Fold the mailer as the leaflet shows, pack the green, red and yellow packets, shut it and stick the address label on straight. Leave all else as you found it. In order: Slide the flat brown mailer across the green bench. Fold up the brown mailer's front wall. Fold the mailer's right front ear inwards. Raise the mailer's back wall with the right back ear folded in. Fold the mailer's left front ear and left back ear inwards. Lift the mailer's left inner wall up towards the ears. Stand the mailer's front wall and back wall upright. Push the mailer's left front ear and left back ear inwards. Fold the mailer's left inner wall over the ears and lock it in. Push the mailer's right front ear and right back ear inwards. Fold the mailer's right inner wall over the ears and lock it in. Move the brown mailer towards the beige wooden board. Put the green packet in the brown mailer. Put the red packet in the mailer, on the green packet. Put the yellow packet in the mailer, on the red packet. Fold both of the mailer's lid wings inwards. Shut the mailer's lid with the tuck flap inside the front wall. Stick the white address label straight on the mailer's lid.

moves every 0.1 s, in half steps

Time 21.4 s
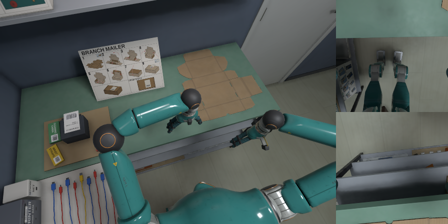C562 R601707326501600500403501476126t500425646i512574647m488574647e664636288 L523692337500600499597500524126t500575645i512426647m488426647e458635301

hold
R500492500e496486493 L500492500e499502503
R500476500503500501500e487452482 L501474497503500501500e498502504
R499458498e475416471 L501454497e500490500
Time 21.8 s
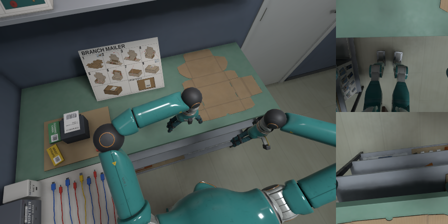C562 R601704326500600501403501477126t500425646i512574647m488574647e663632287 L524688337500600501597500524126t500575645i512426647m488426647e458635301

R501444497503500501500e468398463 L501440497503500501500e505476492
R501442497e464400463 L501440497e508472490
R502450499e465410470 L501450497e510472485
R502460499500500500500e461414474 L499462498500500500500e510472482
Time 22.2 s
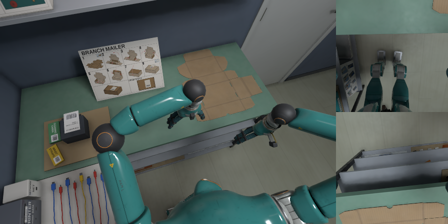C562 R602692326500600502403501477126t500425646i512574647m488574647e655611279 L524676336499600502597500524126t500575645i512426647m488426647e460629299

R498464501e452414475 L500466500e513472478
R498474501e443420483 L499476503e517482478
R499492503497500499500e447440497 L499496505496500500500e517496482
R499506503496500500500e469474507 L499512505495500499500e512508493
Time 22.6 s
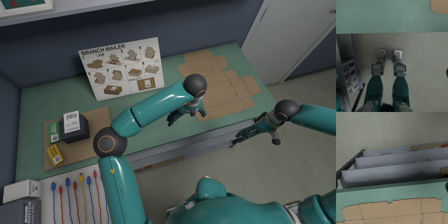C562 R601687326501600501403501477126t500425646i512574647m488574647e644594275 L524672336499600500597500524126t500575645i512426647m488426647e463625294

L499518505e502514503
hold
hold
hold
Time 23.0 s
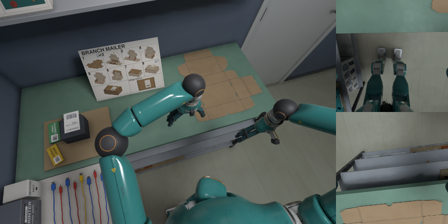C562 R601688326500600500403500477126t500425646i512574647m488574647e643594276 L523673337500600499597500524126t500575645i512426647m488426647e463627295

Lt500501499i500499499m500499499
Lt500508496i500492496m500492496
Lt500517489i500482490m500482490
Lt500523483i500476485m500476485
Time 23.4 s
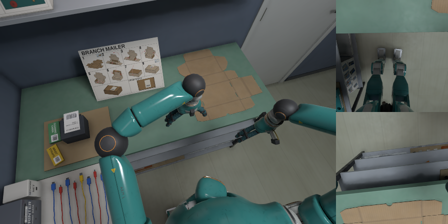C562 R601688326501600500403501477126t500425646i512574647m488574647e643594276 L523673337500600499597500524126t500587639i512414641m488414641e463627295

Lt500519484i500479486m500479486
hold
hold
hold
hold
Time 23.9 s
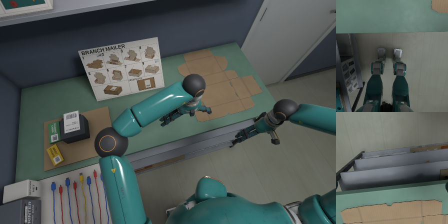C562 R601688326500600500403501477126t500425646i512574647m488574647e643594276 L523673337500600499597500524126t500601626i512398629m488398629e463627295

hold
L503498498501500497500
L508500498500502496500
L513502494498504492500e496498498
L520500490496504486500e493496497
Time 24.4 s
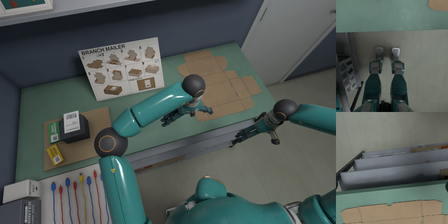C562 R601688326500600500403501477126t500425646i512574647m488574647e643594276 L525674336503600498597497523126t500602626i512398629m488398629e463627294

L526498489496506481500e490496495
R500500500 L529500487495506477500e488498496
L536498486494506475500e487498494
L540494485494506471500e485500495
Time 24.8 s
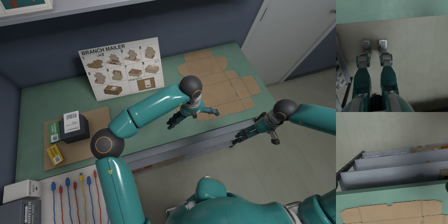C562 R601688326500600500403501477126t500425646i512574647m488574647e643594276 L532673334519598495597482519126t500602626i512398629m488398629e461626293

L545488482493506465500e481498492
L549482480493502462500e479498489
L551474483493500457500e479498489
L552468485494498455500e477498488
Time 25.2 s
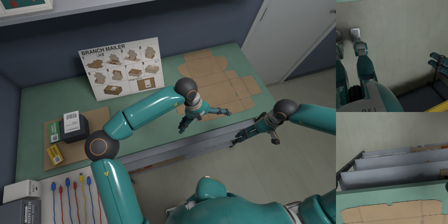C562 R601688326500600500403500477126t500425646i512574647m488574647e643594276 L543669330545589490588457518126t500602626i512397629m488397629e457625291

L552464490494496452500e475500489
L548450494493492450500e473498486
L543442502492486449500e475498485
L538436512494480448500e472500484
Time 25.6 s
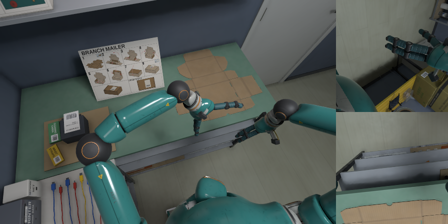C562 R601688326500600500403500477126t500425646i512574647m488574647e643594276 L555659328574566490566430526126t500602626i512397629m488397629e452625289

L529434525494474448500e471500483
L516434537492468449500e471500483
L500432551493462450500e469498479
L484438563491456454500e469500479
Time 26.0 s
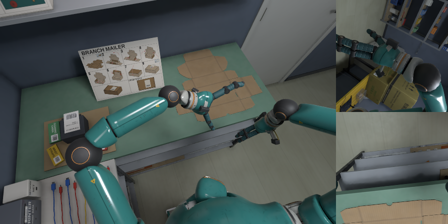C562 R601688326500600500403500477126t500425646i512574647m488574647e643594276 L559643337594534508528413541126t500602626i512397629m488397629e446624285

L466448575489448458500e469500476
L447462583486442464500e469500476
L432478585481440469500e470502478
L427496581474440472500
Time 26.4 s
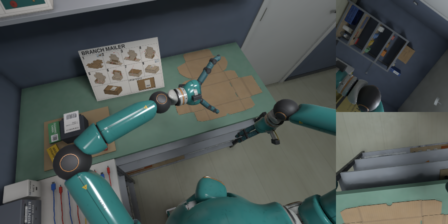C562 R601688326500600500403500477126t500425646i512574647m488574647e643594276 L548635355589511544485416553126t500602626i512397629m488397629e440624280

L435502563467448473500
L455510541459460471500e488514496
L477514523455472469500e493522504
L496514509453482468500e498524508
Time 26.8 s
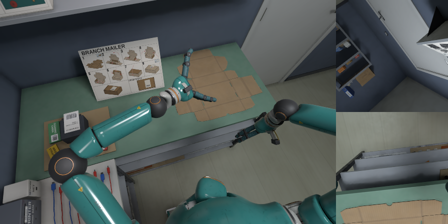C562 R601688326500600500403500477126t500425646i512574647m488574647e644594276 L537636365574511567451441564126t500602626i512397629m488397629e437627279

L507512500452488466500e502524511
L510516494450492467500e501524509
L504526491451490476500e500520507
L489538490452488489500e497510502
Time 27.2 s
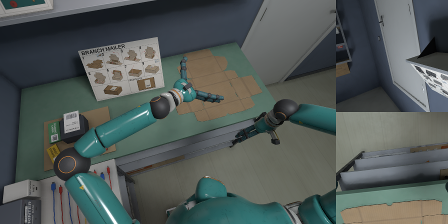C562 R601688326500600500403500477126t500425646i512574647m488574647e643594276 L538641365571519568436479574126t500602626i512397629m488397629e437632281

L469556488453484507500e493496492
L445570482456482529500e491482485
L430572472462484542500
L419574462463488548500
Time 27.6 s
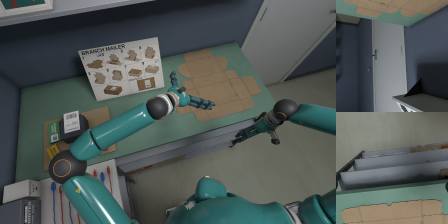C562 R601688326500600500403500477126t500425646i512574647m488574647e643594276 L528655360557551565429491569126t500602626i512397629m488397629e435629278

L418562454466492548500
L419552444467496546500
L422544437466500541500
L426536432464502538500e494474478
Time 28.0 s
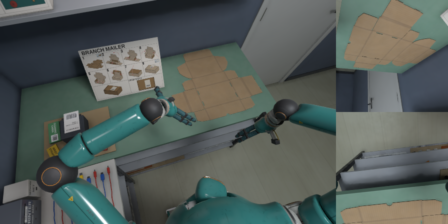C562 R601688326500600500403500477126t500425646i512574647m488574647e643594276 L510668348533580550430485570126t500602626i512397629m488397629e432624272

L433526431465504535500e497472479
L440520431466506530500e498476480
L445514433469508526500e496482481
L450508437471508522500e495486484
